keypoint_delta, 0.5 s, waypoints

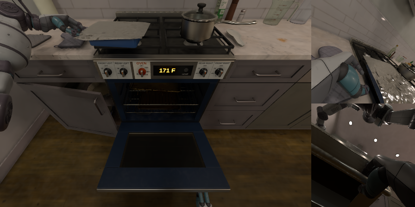R 265 878 117, -1 -5 100, 1 -100 -5, 15, tips 22 39 153, 34 78 154, 7 70 152. L -388 231 701, 88 46 -13, -13 -3 -99, 23, tips 21 -28 153, 22 -88 155, 9 -54 93. Base. Head 0 49. Camera 1215, 0 75 66, 100 0 0

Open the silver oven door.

R500499501499522500499479498t500493500i500507500m503523503 L500500500499500495500500504t500500500i500500500m500500500 B500500500
